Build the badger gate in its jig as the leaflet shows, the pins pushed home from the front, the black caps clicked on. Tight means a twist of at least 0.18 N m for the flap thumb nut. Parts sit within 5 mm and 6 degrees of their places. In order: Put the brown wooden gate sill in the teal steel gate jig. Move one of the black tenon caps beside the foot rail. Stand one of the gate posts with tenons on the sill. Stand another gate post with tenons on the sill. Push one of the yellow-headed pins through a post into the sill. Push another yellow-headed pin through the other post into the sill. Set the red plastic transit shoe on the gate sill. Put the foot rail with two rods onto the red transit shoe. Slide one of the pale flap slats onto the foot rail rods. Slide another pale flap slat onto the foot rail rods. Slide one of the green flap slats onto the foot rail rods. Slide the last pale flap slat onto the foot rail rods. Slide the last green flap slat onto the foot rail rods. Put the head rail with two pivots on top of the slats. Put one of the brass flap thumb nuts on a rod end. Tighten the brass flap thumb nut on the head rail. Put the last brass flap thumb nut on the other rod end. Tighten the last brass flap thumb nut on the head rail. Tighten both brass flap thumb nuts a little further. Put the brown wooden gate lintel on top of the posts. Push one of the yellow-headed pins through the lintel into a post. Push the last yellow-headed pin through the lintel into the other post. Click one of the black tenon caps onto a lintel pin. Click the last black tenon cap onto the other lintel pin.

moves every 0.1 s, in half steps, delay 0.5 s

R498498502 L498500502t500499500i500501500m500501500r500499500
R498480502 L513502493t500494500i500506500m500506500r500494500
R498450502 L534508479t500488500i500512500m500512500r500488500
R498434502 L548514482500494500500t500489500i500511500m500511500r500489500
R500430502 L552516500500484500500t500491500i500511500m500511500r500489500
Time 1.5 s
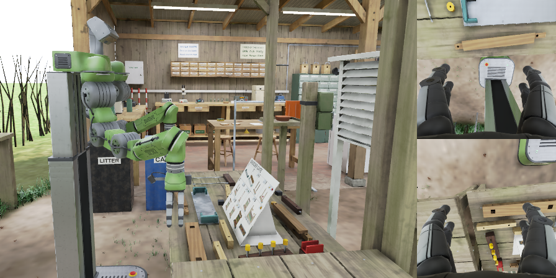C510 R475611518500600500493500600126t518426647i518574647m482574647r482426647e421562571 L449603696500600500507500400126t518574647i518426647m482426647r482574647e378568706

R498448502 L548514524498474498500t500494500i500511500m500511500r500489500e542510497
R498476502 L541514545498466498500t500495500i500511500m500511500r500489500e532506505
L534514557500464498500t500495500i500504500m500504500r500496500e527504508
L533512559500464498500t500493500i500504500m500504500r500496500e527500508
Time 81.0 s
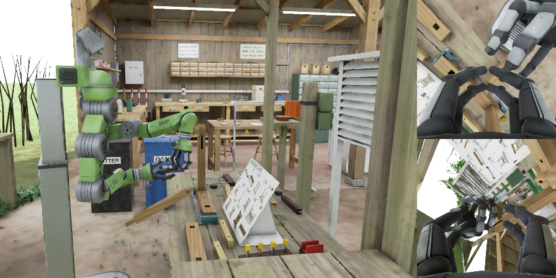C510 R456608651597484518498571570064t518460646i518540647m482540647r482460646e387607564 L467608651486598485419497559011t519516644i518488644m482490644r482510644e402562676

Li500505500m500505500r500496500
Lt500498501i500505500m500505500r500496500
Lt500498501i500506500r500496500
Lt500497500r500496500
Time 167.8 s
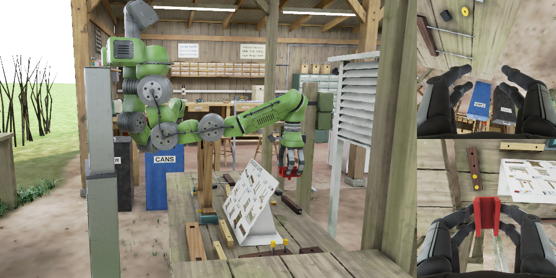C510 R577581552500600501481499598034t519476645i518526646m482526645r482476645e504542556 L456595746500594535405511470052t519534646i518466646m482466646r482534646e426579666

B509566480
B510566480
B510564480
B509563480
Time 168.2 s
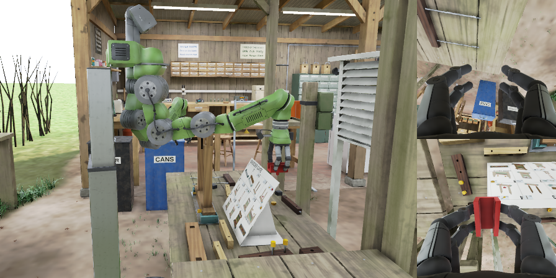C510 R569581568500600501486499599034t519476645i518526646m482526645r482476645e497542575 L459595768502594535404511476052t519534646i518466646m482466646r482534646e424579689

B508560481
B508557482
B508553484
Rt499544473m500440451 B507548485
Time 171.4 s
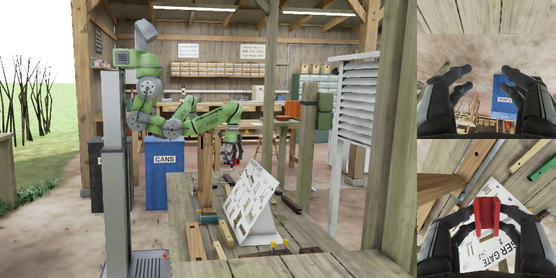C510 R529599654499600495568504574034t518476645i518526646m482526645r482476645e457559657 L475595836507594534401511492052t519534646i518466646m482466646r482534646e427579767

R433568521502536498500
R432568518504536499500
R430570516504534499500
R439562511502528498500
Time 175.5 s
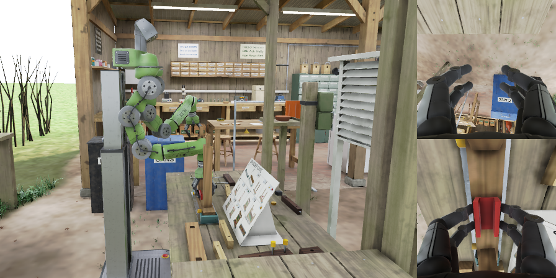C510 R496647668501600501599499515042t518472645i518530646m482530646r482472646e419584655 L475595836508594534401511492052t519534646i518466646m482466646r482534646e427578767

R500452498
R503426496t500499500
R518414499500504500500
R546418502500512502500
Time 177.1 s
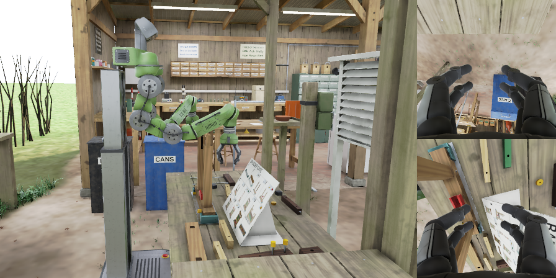C510 R530601674500600500599500489055t518464646i518535646m482535646r482465646e456566661 L475595836508594534401511492052t519534646i518466646m482466646r482534646e427578767

R566430530500516498500
R554442526500514498500
R538460517500508498500
R515482507
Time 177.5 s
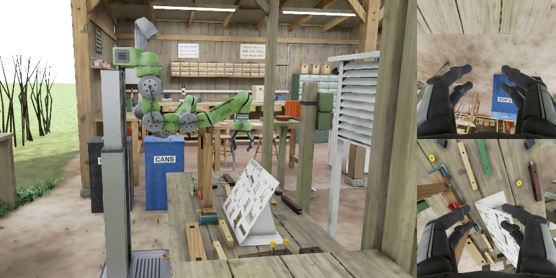C510 R547585681499600500597501475055t518464646i518535646m482535646r482465646e475551666 L475595836508594534401511492052t519534646i518466646m482466646r482534646e427578767

Re492480501
R494500497500500498500
hold
hold
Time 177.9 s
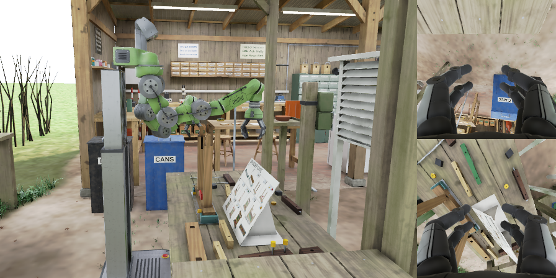C510 R561571687499600500594501465055t518464646i518535646m482535646r482465646e490536671 L475595836508594534401511492052t519534646i518466646m482466646r482534646e426578767

hold
B500500501
B499503508
B498508520
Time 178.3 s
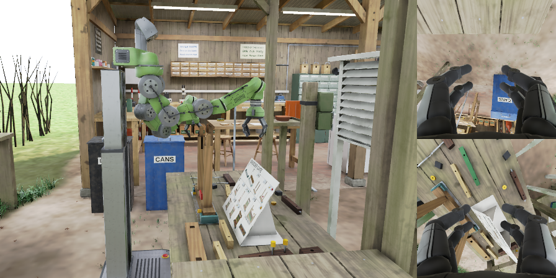C510 R562570688499600500593500464055t518464646i518535646m482535646r482465646e492535672 L475595836508594534401511492052t519534646i518466646m482466646r482534646e426578767

R496498501 B497515534
B496521547
B495525558
B494528566
B494530571
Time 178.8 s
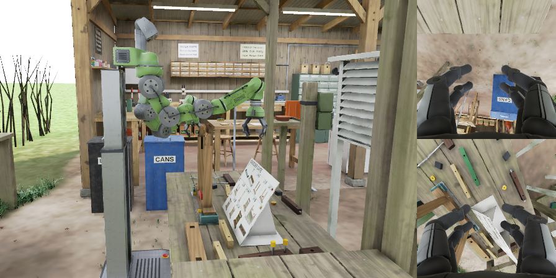C510 R562570689499600500594500465055t518464646i518535646m482535646r482465646e492535673 L474595837507594534401511491052t519534646i518466646m482466646r482534646e426578767

B493530573
B493529571
B493528566
B495525558
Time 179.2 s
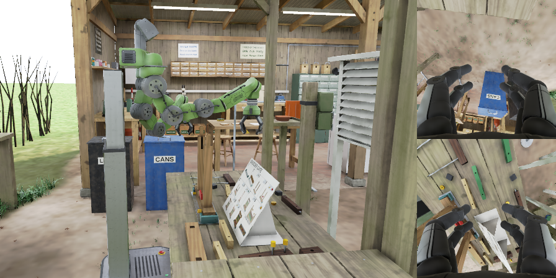C510 R560570718499600500598501478055t518464646i518535646m482535646r482465646e492535693 L452595853502594535403511478052t519534646i518466646m482466646r482534646e414578778

B496520549
B497515537
B498509522
B499503508
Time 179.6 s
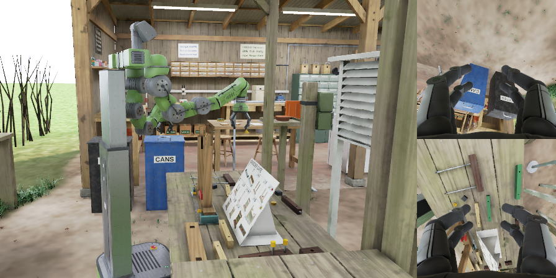C510 R547570765500600499600500500055t518464646i518535646m482535646r482465646e487535725 L412595873495594534410511457052t519534646i518466646m482466646r482534646e392578791

hold
hold
hold
hold
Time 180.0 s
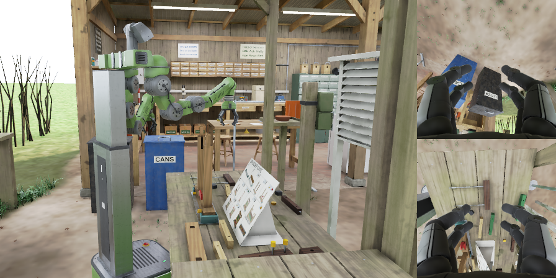C510 R532570796500600499599500515055t518464646i518535646m482535646r482465646e480535746 L382595882490594533418511444052t519534646i518466646m482466646r482534646e375578797

hold
hold
hold
hold
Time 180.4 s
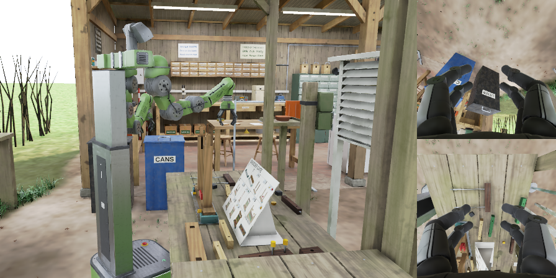C510 R531570797500600500599500517055t518464646i518535646m482535646r482465646e479535748 L380595881489594533419511443052t519534646i518466646m482466646r482534646e374578797

hold
R500502497 L500502497
R498510499e502512501 L498510499e502512501
R497520497e502522501 L498520499e500522503
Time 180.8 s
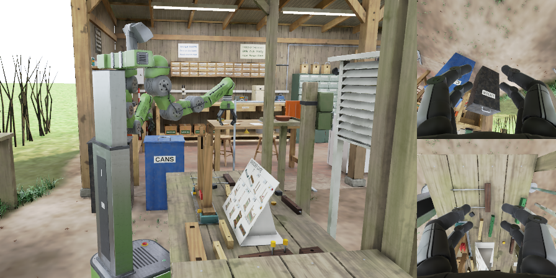C510 R531570798500600499599500517055t518464646i518535646m482535646r482465646e479535748 L380595882489594533419511443052t519534646i518466646m482466646r482534646e374578797

R497532497e502532501 L498530499e502532501
R500540497e502542501 L500540497e500538500
R500548497e502550501 L500548497e501546498
R500546497e502548501 L500546497e500546500
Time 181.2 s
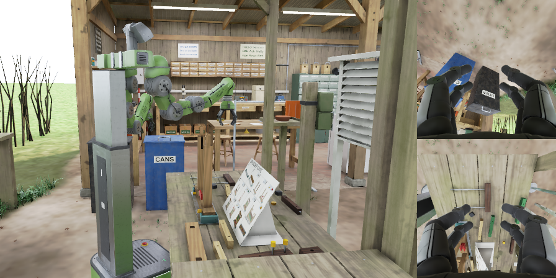C510 R531570798500600500599500517055t518464646i518535646m482535646r482465646e479535748 L380595881489594533419511443052t519534646i518466646m482466646r482534646e374578797

R500544497e502546501 L498544499e502544501
R500540497e502542501 L498540499e500544503
R498542496e502544501 L500542497e502546501
R498542496e502544501 L500542497e502544501
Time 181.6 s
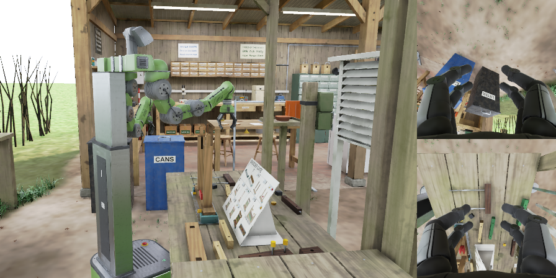C510 R531577798500600499599500517055t518464646i518535646m482535646r482465646e479542748 L380602882489594533419511443052t519534646i518466646m482466646r482534646e374584797

R498542499e502544501 L500542497e502544501
R498542499e502544501 L498542499e500544503
R500542497e502544501 L498542499e500542503
R500540497e502542501 L498540499e502542501
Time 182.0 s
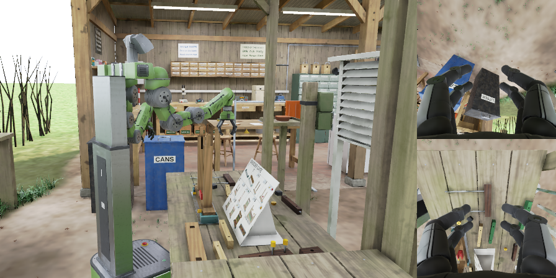C510 R531588798500600499599500517055t518464646i518535646m482535646r482465646e479553748 L380613882489594533419511443052t519534646i518466646m482466646r482534646e374595797

R500540497e502544501 L500542497e500542500
R497540497e502542501 L500540497e502542501
R497540497e502540501 L500540497e502542501
R498540499e502542501 L498540499e502542501
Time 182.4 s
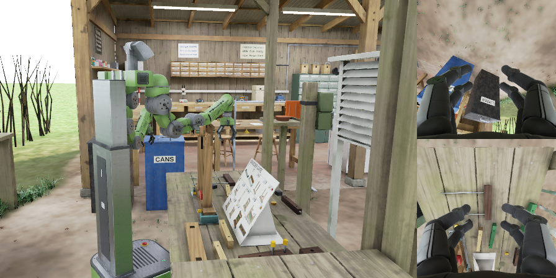C510 R531598798500600499599500517055t518464646i518535646m482535646r482465646e479562748 L380622882489594533419511443052t519534646i518466646m482466646r482534646e374604797

R500540497e503542503 L498540499e500542503
R500538497e502540501 L500538497e500540503
R500534497e502536501 L500532497e500538503
R500524497e502528501 L498524499e502532507
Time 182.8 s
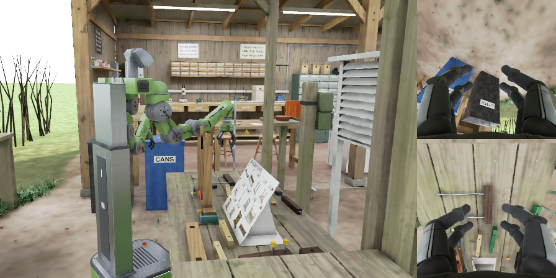C510 R531607798500600499599500517055t518464646i518535646m482535646r482465646e479572748 L380632882489594533419511443052t519534646i518466646m482466646r482534646e374614797

R500512497e502516501 L498514499e502520504
R498504499
hold
R497500497
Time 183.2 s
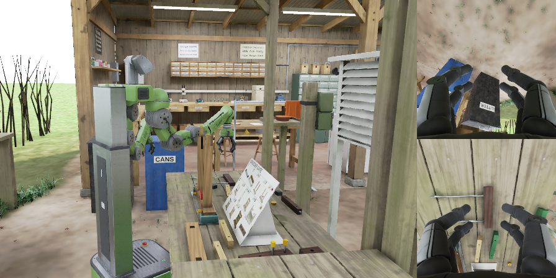C510 R531616798500600499599500517055t518464646i518535646m482535646r482465646e479581748 L380641882489594533419511443052t519534646i518466646m482466646r482534646e374623797

hold
hold
R501524496t500496500i500505500m500505500r500495500
R504552495e500536497
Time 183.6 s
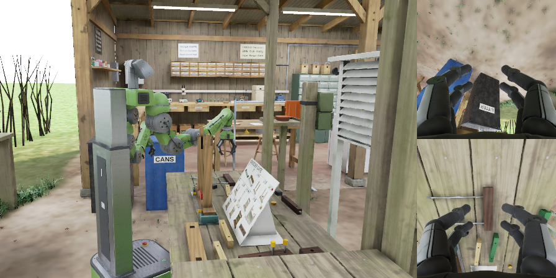C510 R531620798500600499599500517055t518464646i518535646m482535646r482465646e479584748 L380644882489594533419511443052t519534646i518466646m482466646r482534646e374627797

R505576497e497546492
R505588497e497558492 Le500502503
R504580495501502498500
R504560495
R503532497
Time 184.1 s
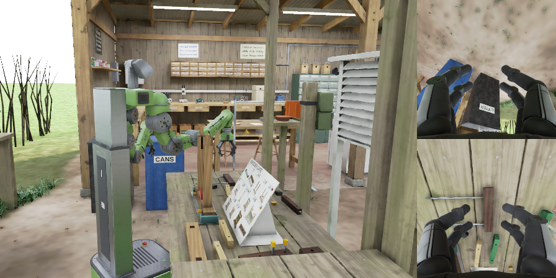C510 R531623797500600499599500517059t518462646i518538646m482537646r482463646e479586748 L380644882489594533419511443052t519534646i518466646m482466646r482534646e374627797

hold
hold
hold
R500512497
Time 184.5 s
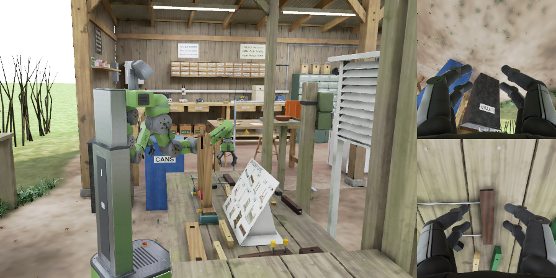C510 R532641797500600499599500516064t518461646i518540646m482540646r482460646e478598747 L380644882489594533419511443052t519534646i518466646m482466646r482534646e374628797

R498526499502500501500
R498538499
R500548497
R500550497
R498544499
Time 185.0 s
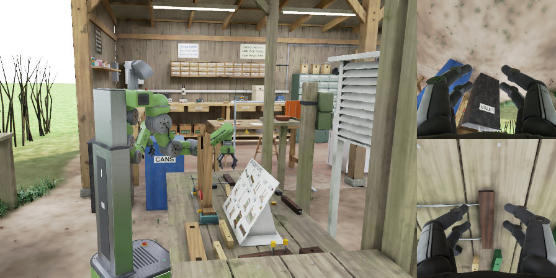C510 R533643797500600500599500516064t518461646i518540646m482540646r482460646e478600746 L380644882489594533419511443052t519534646i518466646m482466646r482534646e374628797

R498530499
R498518496
R498508496
R498502499
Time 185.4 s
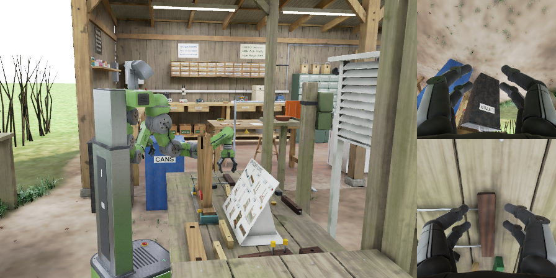C510 R533652797499600500599501516064t518461646i518540646m482540646r482460646e477605746 L380644882489594533419511443052t519534646i518466646m482466646r482534646e374628797

hold
hold
Rt500503500i500497500m500497500r500503500
Rt500505500i500495500m500495500r500505500
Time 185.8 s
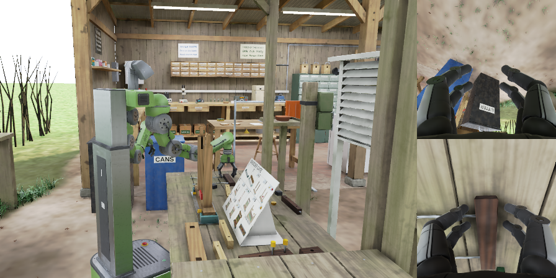C510 R533659797500600500599500516064t518461646i518540646m482540646r482460646e477609745 L380644882489594533419511443052t519534646i518466646m482466646r482534646e374628797

Rt500505500
Rt500505500i500495500m500495500r500505500
Rt500505500i500495500m500495500r500505500
Rt500505500
Rt500505500i500496500m500496500r500504500
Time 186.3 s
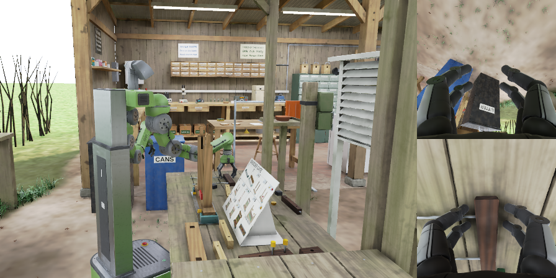C510 R532659797500600500599500516061t518462646i518539646m482539646r482462646e477609745 L380644882489594533419511443052t519534646i518466646m482466646r482534646e374628797

Rt500505500i500496500m500496500r500504500
Rt500505500i500496500m500496500r500504500
Rt500505500i500496500m500496500r500504500
Rt500505500i500496500m500496500r500504500
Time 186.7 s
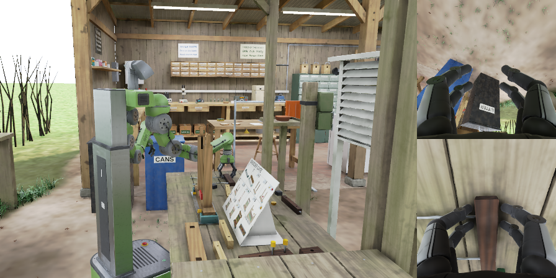C510 R532659797500600500599500516048t518469646i518533646m482533646r482467646e477609745 L380644882489594533419511443052t519534646i518466646m482466646r482534646e374628797

Rt500499500i500501500m500501500r500504500
Rr500504500
Rt500502499i500498500m500499500r500501500
Rt500522492i500471490m500471490r500527489
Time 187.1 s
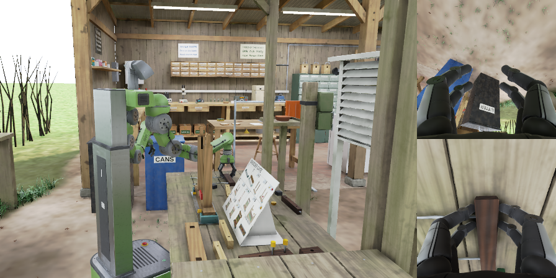C510 R532659797500600500599500516039t518474647i518529646m482529646r482472646e477609745 L380644882489594533419511443052t519534646i518466646m482466646r482534646e374628797

Rt500539480i500448471m500448471r500549470
R500496497t500547468i500439452m500439452r500558451
R500488497r500557452
R498474499
R496452502t500544470r500556453
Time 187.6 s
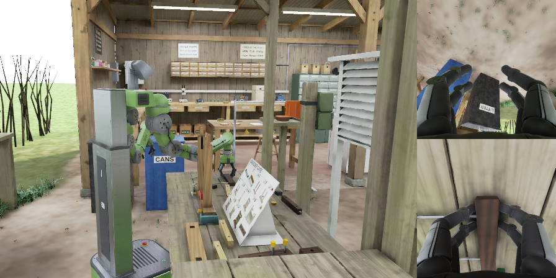C510 R532659797500600500599500516039t518474647i518530646m482529646r482475646e477609745 L380644882489594533419511443052t519534646i518466646m482466646r482534646e374628797

R492430506502496501500
R477416520506492502500
R463410534509490505500
R454410542510486506500e497448519
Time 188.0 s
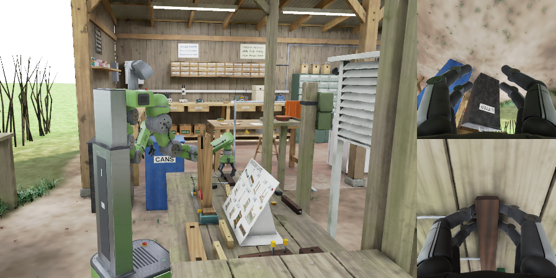C510 R532659797500600500599500516032t519479645i518527646m482527646r482478645e477609745 L380644882489594533419511443052t519534646i518466646m482466646r482534646e374628797

R454408545512486508500
R454410545512486508500
R452412543512486508500
R454410545512486508500
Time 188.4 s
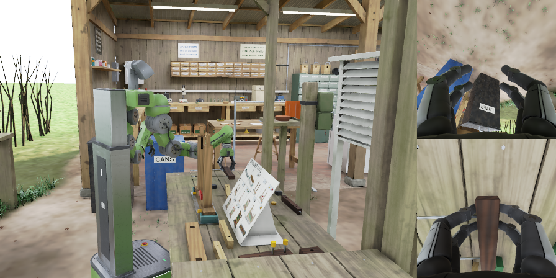C510 R530645799499600503598500519032t519479645i518527646m482527646r482478645e477603746 L380644882489594533419511443052t519534646i518466646m482466646r482534646e374628797

R455410543512486508500
R454408542512486508500
R452410543512486508500
R454410542513486509500
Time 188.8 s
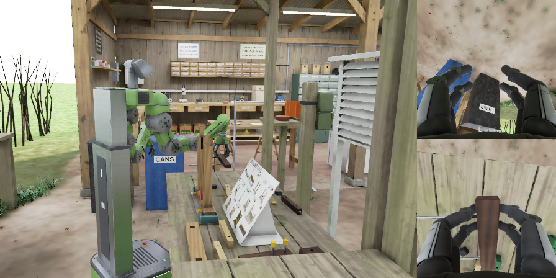C510 R520626810494599512596503529032t519479645i518527646m482527646r482478645e475593750 L380645882489594533419511443052t519534646i518466646m482466646r482534646e374627797

R454410542513486509500
R455410543512486508500
R455410543513486506500e493426520 Le502502501
R454410542513486506500
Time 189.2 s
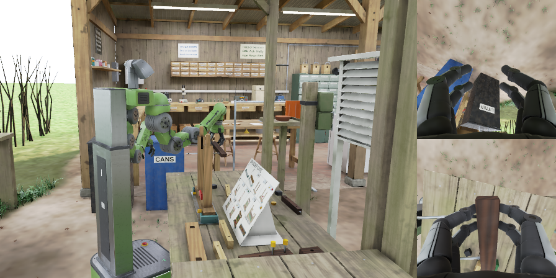C510 R510607820487597521592504539032t519479645i518527646m482527646r482478645e474580754 L380645882489594533419511443052t519534646i518466646m482466646r482534646e374627797

R454410542513486506500
R454410542513486506500
R456410542515486507500
R454410542515486507500
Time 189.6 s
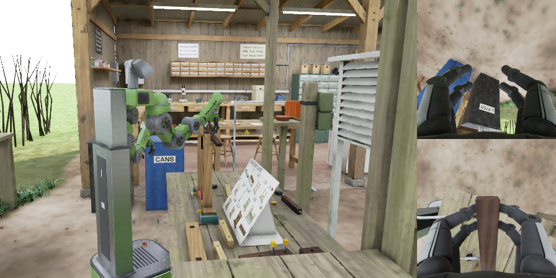C510 R500587831478593528587505549032t519479645i518527646m482527646r482478645e473566759 L380645882489594533419511443052t519534646i518466646m482466646r482534646e374627797

R456414539513488506500
R463424534512490505500
R471440525510492503500t500544472i500440452m500440452r500556455 L500498497
R484466513506494502500
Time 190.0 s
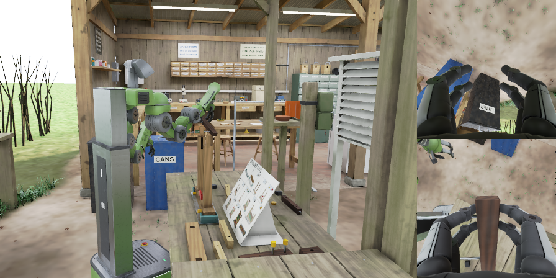C510 R490568842470589534581504559032t519479645i518527646m482527646r482478645e472552765 L380645882489594533419511443052t519534646i518466646m482466646r482534646e374627797

hold
hold
hold
hold
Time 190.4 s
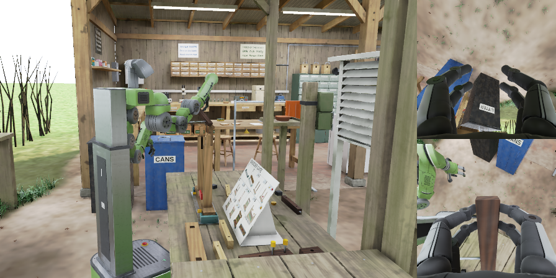C510 R481550851462584539574502567032t519479645i518527646m482527646r482478645e472540771 L380645882489594533419511443052t519534646i518466646m482466646r482534646e374627797

hold
R498498493
hold
hold
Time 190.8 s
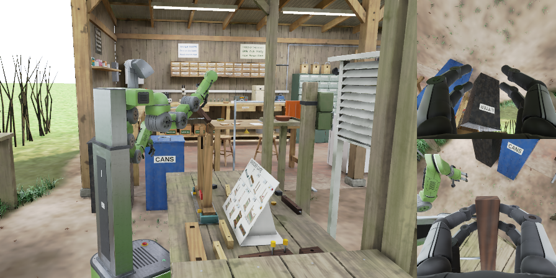C510 R479546854460583540572501569032t519479645i518527646m482527646r482478645e471537773 L380645882489594533419511443052t519534646i518466646m482466646r482534646e374627797

hold
B499499497
R498496493 B496495487
B492491472
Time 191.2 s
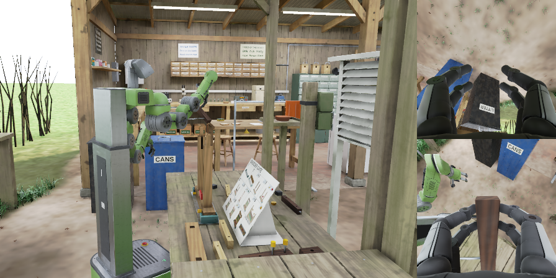C510 R479546854460582540572501569032t519479645i518527646m482527646r482478645e471537772 L380645882489594533419511443052t519534646i518466646m482466646r482534646e374627797

B487486458
B484482446
B481479437
B479477431
B477477428
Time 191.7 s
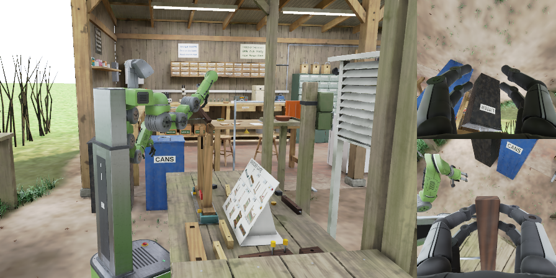C510 R480546852461583541573501568032t519479645i518527646m482527646r482478645e472537770 L382645881490594533418511444052t519534646i518466646m482466646r482534646e375627796

B477477428
R495498498 B479478432
B481480438
B484483446
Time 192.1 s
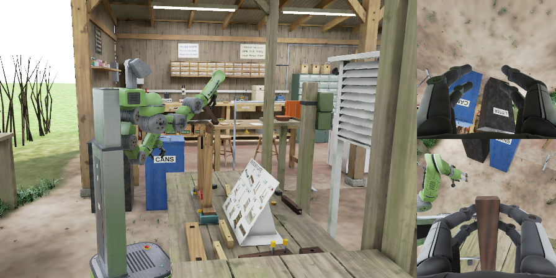C510 R497546824468582546583501555032t519479645i518527646m482527646r482478645e476537746 L405644869495594535410511458052t519534646i518466646m482466646r482534646e384627787

B488486458
B492490472
B496495487
hold
